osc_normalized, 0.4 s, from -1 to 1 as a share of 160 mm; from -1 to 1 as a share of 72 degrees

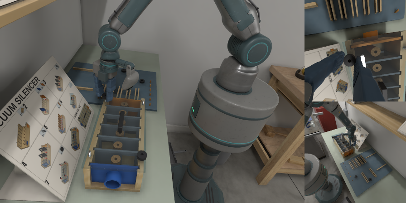R 549 164 131, 0 -1 -100, -95 32 0, 30. Base. Camera 354 820 621, 2 -81 -58, -98 -12 14

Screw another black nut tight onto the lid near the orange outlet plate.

[0.065, 0.044, -0.001, 0.005, 0.005, -0.700, 0.54, 0.000, 0.000, 0.000]
